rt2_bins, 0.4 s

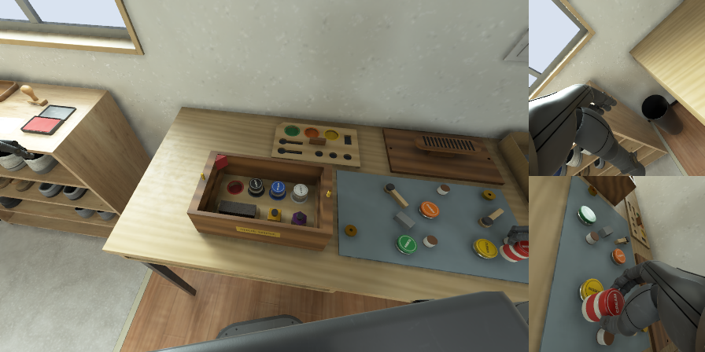R 213 -630 962, 11 -16 -98, 80 59 0, 33, tips 13 17 104, 20 63 105, 6 62 105, -8 34 48, -18 35 44. L 499 478 1092, 0 0 -100, -97 26 0, 81, tips 13 10 103, 18 -89 104, 3 -90 105, -11 -90 102, -24 -88 86. Base. Head -9 54. Camera 123 -12 1495, 58 -9 -81, -15 -99 0

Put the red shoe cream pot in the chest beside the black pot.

0 160 195 148 128 128 170 197 128 128 128 128 128 128 128 128 128 128 129 127 128 129 127 128 128 128 128 128 128 0 128 128 128 128 128 128 128 128 128 128 128 128 128 128 128 128 128 128 128 128
